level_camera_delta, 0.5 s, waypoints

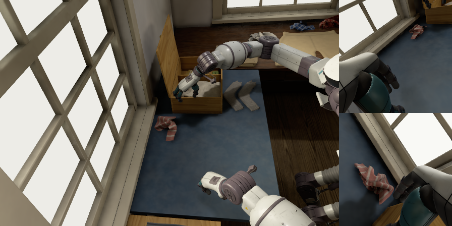R -12 995 1215, -5 97 25, -97 1 -24, 62, tips 21 17 153, 30 99 155, 6 99 154. L 78 1002 604, 10 99 14, 79 0 -61, 40, tips 21 -28 153, 30 -88 155, 6 -88 155. Base. Camera 1156, -8 67 74, 99 11 0

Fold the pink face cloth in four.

R494503494500500501499t500502500i500499500m500499500 L500500500500500500501t500500500i500500500m500500500
